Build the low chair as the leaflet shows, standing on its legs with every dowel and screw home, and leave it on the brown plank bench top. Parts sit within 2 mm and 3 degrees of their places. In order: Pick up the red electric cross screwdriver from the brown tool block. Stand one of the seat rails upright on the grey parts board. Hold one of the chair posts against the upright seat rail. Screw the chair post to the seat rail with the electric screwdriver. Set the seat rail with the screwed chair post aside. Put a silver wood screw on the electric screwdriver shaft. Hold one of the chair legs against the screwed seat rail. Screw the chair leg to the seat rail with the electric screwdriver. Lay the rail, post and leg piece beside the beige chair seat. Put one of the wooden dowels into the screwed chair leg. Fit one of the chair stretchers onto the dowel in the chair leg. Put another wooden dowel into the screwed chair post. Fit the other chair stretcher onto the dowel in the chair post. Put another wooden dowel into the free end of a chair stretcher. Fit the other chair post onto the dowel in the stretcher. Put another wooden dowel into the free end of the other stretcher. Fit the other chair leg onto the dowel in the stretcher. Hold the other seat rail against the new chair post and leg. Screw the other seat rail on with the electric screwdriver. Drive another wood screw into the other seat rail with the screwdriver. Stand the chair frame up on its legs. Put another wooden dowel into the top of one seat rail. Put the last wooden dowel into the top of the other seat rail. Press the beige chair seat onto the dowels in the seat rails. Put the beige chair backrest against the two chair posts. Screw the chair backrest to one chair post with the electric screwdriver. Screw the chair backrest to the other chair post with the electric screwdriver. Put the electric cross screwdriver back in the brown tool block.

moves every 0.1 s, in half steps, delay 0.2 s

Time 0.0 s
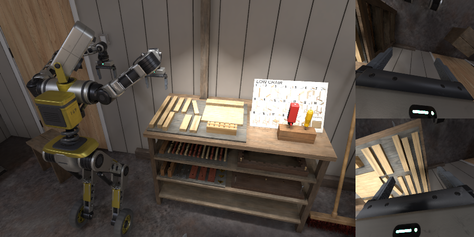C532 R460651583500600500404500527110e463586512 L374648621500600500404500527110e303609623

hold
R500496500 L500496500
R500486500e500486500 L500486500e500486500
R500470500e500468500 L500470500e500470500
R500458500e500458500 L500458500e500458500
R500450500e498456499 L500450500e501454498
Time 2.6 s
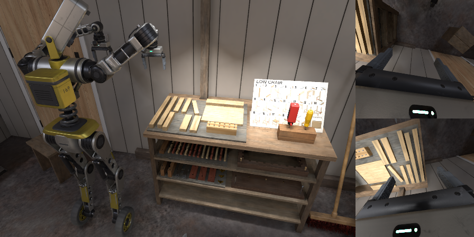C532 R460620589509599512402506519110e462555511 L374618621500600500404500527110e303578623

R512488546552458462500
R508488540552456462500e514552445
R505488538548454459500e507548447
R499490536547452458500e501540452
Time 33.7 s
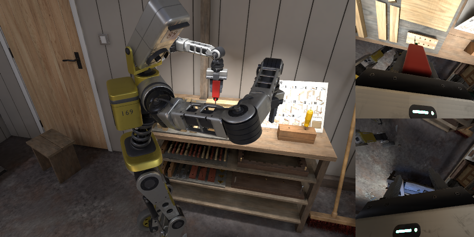C532 R574623431500600500595500533070e537581370 L548645550500600498597500475042e487584588

B499500514
B500500524
R500500503 B501500533
L500500503 B500500542
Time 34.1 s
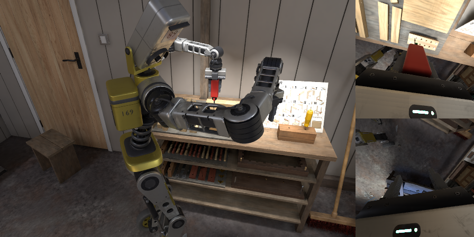C532 R575623436500600500593500536070e541581374 L545645553500600498598500479042e482584589

B500500551
B500500558
B500500564
L500498500 B500500570
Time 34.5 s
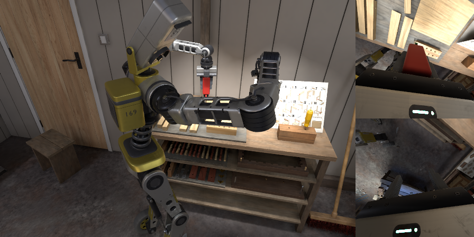C532 R579623454500600500587500550070e554581388 L531645566500600498600500494042e463585592

R499500502 B500500574
L497498500 B500500577
B500500578
B500500579
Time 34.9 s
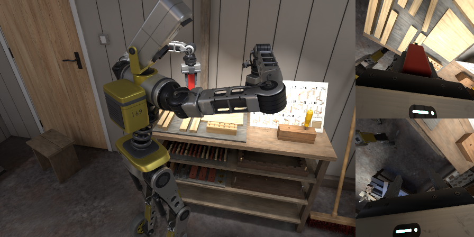C532 R579623483500600500573500568070e570581413 L507646581501600498599500517042e435585591

B500500578
B500500576
B500500573
B500500568
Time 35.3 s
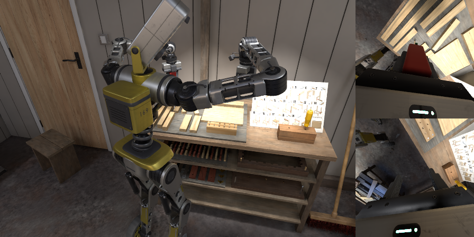C532 R572623512500600500555500584070e580581442 L478646590501600498592500540042e406585583

B500500562
B500500556
R501500498 B500500549
L503496500 B500500540
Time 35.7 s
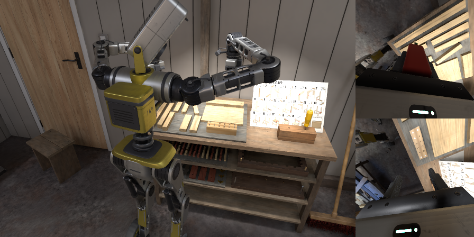C532 R561623534500600500537500593070e583581467 L454646592501600499582500557042e385585571

B500500531
R501500498 B500500522
B500500512
R503500497 L503498500
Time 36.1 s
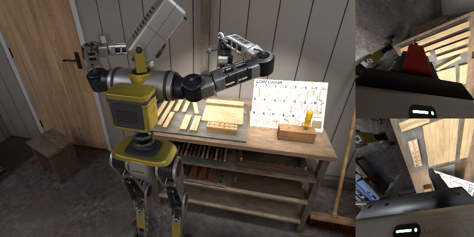C532 R554623545500600500528500596070e583581480 L442645592501600499576500565042e376585564

hold
hold
hold
hold
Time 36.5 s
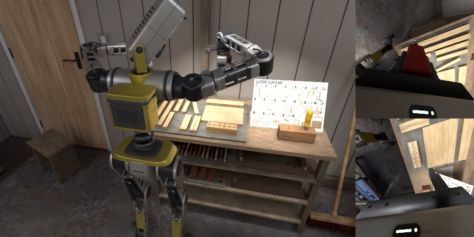C532 R554623545500600500527500596070e583581480 L442645592501600499576500565042e375585563

R494512501500498500500
R486530501500494500500
R475552503500482500500
R465570502500466500500
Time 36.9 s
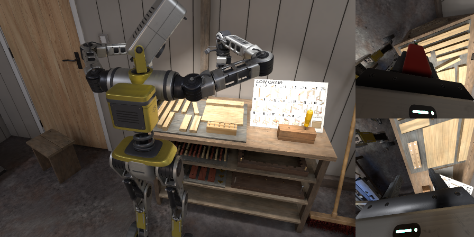C532 R553626545500600500525500597070e583582481 L442645592501600499576500565042e375585563

R458584504500452500500
R454590506500442500500
R452592505500436500500e495518532
R453594503502432501487
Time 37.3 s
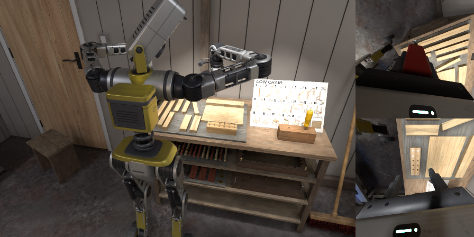C532 R542646546501600500485501599070e583587486 L442645592501600499576500565042e375585563

R453592503500432500500
R455590505500434500500
R454590506500434503500
R453592503499434502500
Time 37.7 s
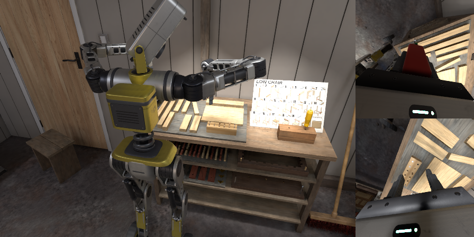C532 R533664547501600500443501582057e580592495 L442645592501600499576500565042e375585563

R454592506500434500500e473532555
R454592506502438501500
R458586504502450501500
R462576502502462501500
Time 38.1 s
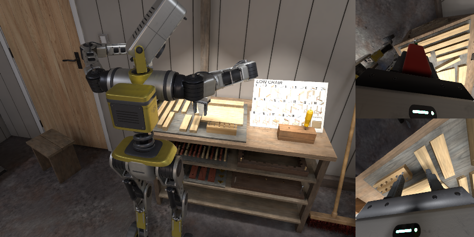C532 R523685549500600499410500544057e574601507 L442645592501600499576500565042e375585563

R472554503502476501500
R480534502500490500500
R492516501
hold
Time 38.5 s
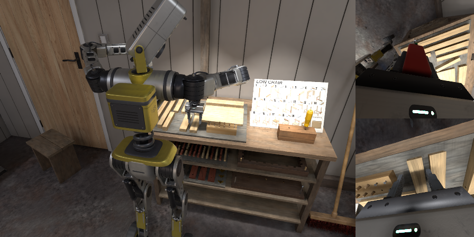C532 R516698549500600499403500526057e569608514 L442645592501600499576500565042e375585563

hold
hold
R500500500
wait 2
R500512500
R500524503
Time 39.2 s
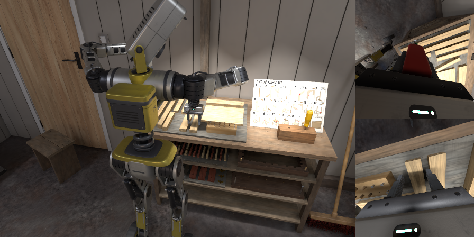C532 R516698549500600500403500526057e568608514 L442645592501600499576500565042e375585563

R502536504
R502540504
R500538503
R500528500
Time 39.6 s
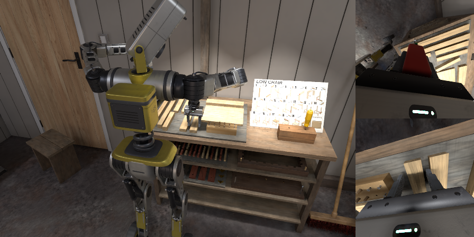C532 R516706550500600499403500526057e566612515 L442645592501600499576500565042e375585563

R500516500
hold
hold
R501500498501498498460
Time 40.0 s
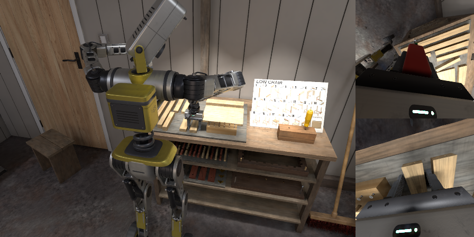C532 R516710550500600500403500526057e565615515 L442645592501600499576500565042e375585563

R501500498501498498460
R500498500500500500460
R500498500499500502490
R500500500500500500490
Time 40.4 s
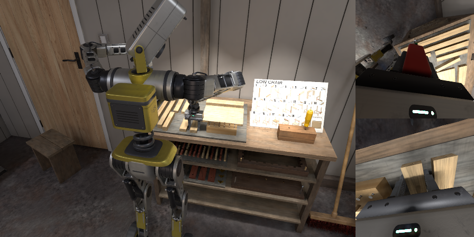C532 R517710550501600500403501525045e565615515 L442645592501600499576500565042e375585563

R500500500500500500490
hold
hold
hold
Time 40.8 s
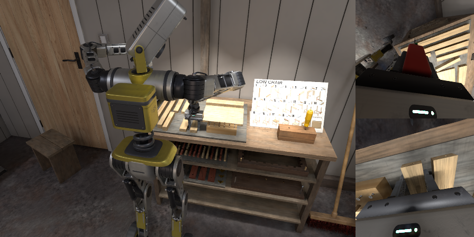C532 R516710550500600500403500525045e565615515 L442645592501600499576500565042e375585563

hold
R500484500
R500466500
R498450499500502500500
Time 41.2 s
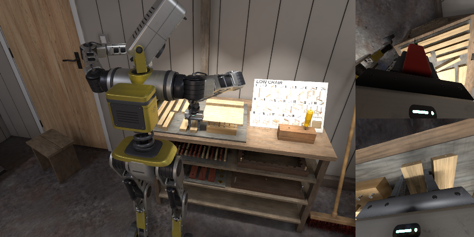C532 R516709550500600500403500525045e566614515 L442645592501600499576500565042e375585563

R498436493496506502500e512462494
R491422480485516506500e513456493
R486412463471530510500
R483412448456542513500
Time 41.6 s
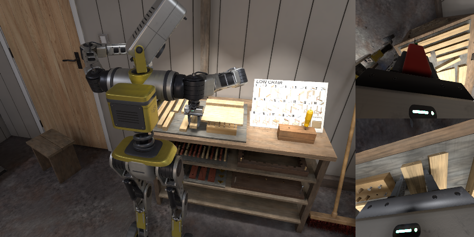C532 R516697549499600497404500529045e569606514 L442645592501600499576500565042e375584563

R481416441446548515500
R481424441443550516500
R483432445442552515500
R485440449439550515500
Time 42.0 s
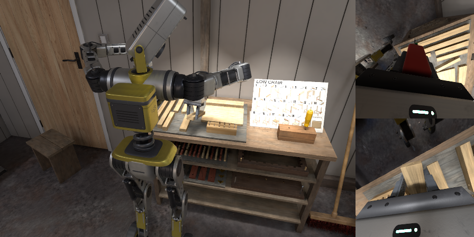C532 R512678538483593467418505557045e572602510 L442645592501600499576500565042e375584563

R485446452439548515500
R488452457437548514500e515512476
R489456463437546514500e513510477
R490460468437544514500
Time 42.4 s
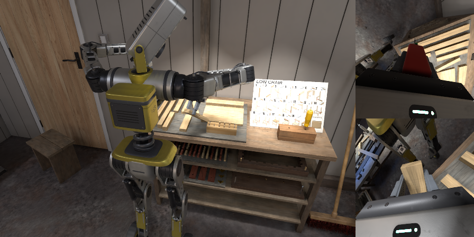C532 R509665527456568441443529577045e575604505 L442645592501600499576500565042e375584563

R493464471435544514500
R493468477435544514500
R494472482435542517500
R496476486435540517500
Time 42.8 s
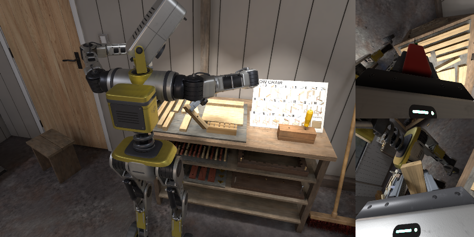C532 R507657520429530437464562570045e579609497 L442645592501600499576500565042e375585563

R499482492434538518500e510520462
R500486497434538518500e509516464
R500492503434538518500
R504498508434536521500
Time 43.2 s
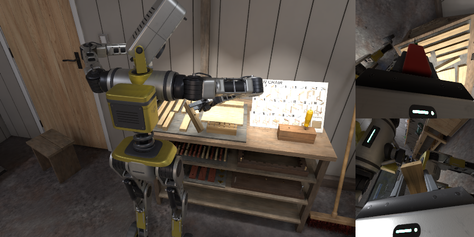C532 R506652517410491457471587541045e581614488 L442645592501600499576500565042e375584563

R507502511433536523500
R507508516434536524500
R508514519434534524500
R510522526434534524500e499516476
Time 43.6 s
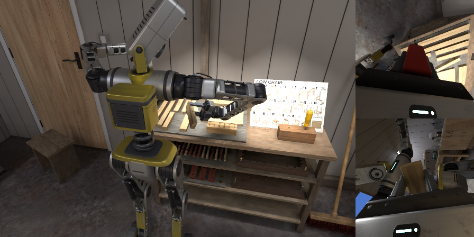C532 R507652519407463495463593503045e582619479 L442645592501600499576500565042e375585563

R512528530434534527500e497516485
R512534533436534528500
R512542536436534528500
R513550541435534529500
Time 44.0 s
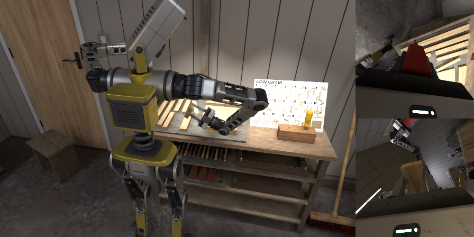C532 R510658526423455545439573469045e582623475 L442645592501600499576500565042e375585563

R513556547436534531500
R512568551436534531500e488528506
R511578553439532530500e485532516
R510590557442530530500e478538521
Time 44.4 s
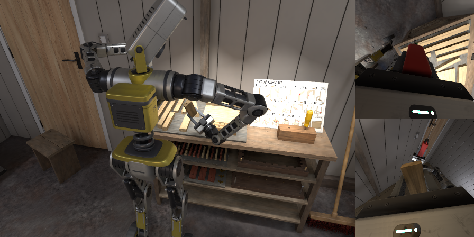C532 R512669535445468577418542460045e580629474 L442645592501600499576500565042e375585563

R509596556448528530500e473542524
R504592542462522521500e470542524
R502580530477514512500e471540523
R502556517
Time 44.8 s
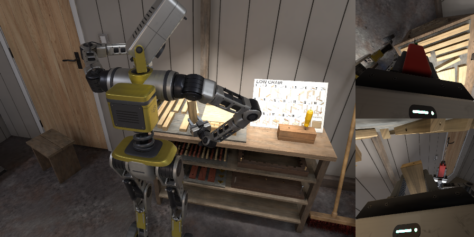C532 R514689547469494595405506469045e574638479 L442645592501600499576500565042e375584563

R502538504497502500500
R501526498
R498518499
R500510500
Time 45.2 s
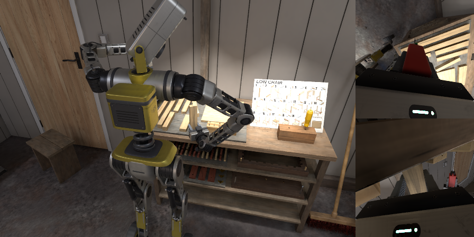C532 R515701550473500596404500473045e570644481 L442645592501600499576500565042e375585563

hold
hold
R500504500498500499514
R500500500500500500500
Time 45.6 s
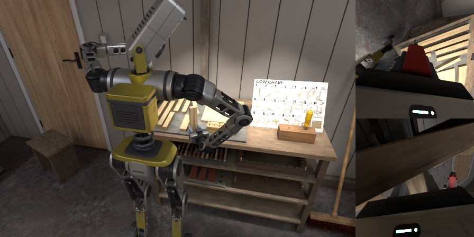C532 R515702550473499596404500473045e569644481 L442645592501600499576500565042e375585563

hold
R500498497
R504498485
R508500471
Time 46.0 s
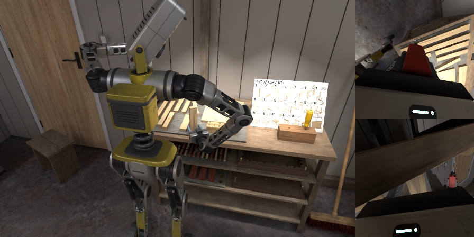C532 R515702550473499596404500473059e569644481 L442645592501600499576500565042e375585563

R512500453
R517498441500498500500
R520488444499484494500e526466480
R521474455497468487500
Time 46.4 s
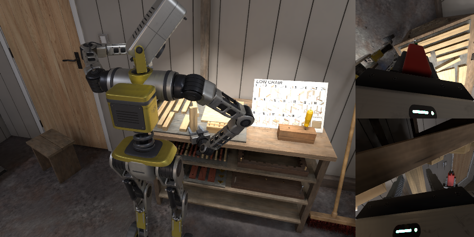C532 R517702542473499596404500473059e571642476 L442645592501600499576500565042e375585563

R520462472495452481500e549418475
R518460484495438475500e547406471
R518464494491432470500e536410478
R519470502488432467500
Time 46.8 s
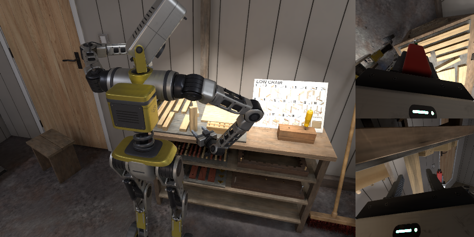C532 R521695533448506585415509447059e581626471 L442645592501600499576500565042e375585563

R520476511488434464500
R522484518489436460500
R521488525488436457500e501452555
R520492532487438456500e494464567
